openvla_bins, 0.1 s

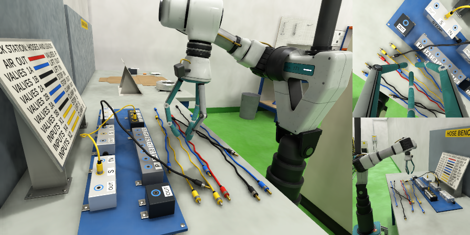R 23 44 528, -14 94 31, -49 -34 81, 24, tips 0 -19 199, 16 9 199, -16 9 199. Base. Camera 354, 6 -94 -35

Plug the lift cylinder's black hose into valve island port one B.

135 143 124 129 136 127 36 128 128 128 128 128 128 128 128 128 128 128 128
